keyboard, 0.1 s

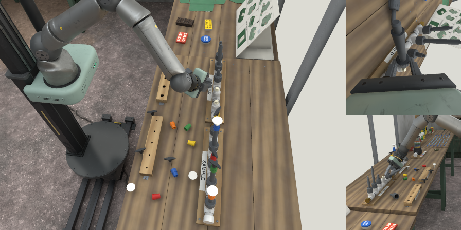R 100 854 768, 48 68 55, 45 -73 51, 33. Camera 959, -4 81 58, 100 5 0

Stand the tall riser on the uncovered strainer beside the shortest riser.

> d2 r2 s1 i2 e3 j2 x32
